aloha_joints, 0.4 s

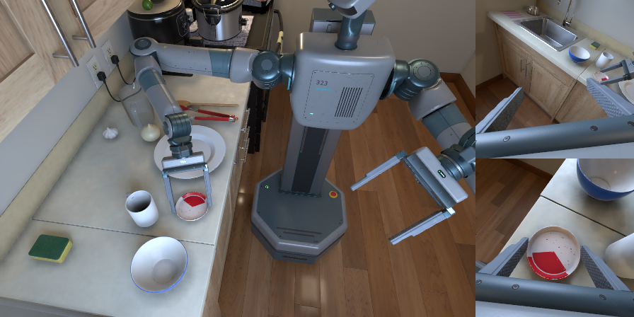R joints 51 96 -61 134 -110 47 27, 489 -434 21, 55 20 -81, 34 -94 0, 107. L joints 62 33 -29 128 -105 82 41, 574 49 243, 43 -75 -50, -68 -63 36, 128. Torso joints 667. Camera 940 -197 819, -64 -11 -76, -15 99 -2
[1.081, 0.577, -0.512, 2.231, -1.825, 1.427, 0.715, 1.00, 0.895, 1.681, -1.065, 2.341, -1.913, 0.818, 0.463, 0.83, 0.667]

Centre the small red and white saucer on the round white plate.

[1.081, 0.577, -0.511, 2.234, -1.825, 1.427, 0.716, 1.00, 0.928, 1.767, -1.013, 2.358, -1.727, 0.827, 0.312, 0.76, 0.667]
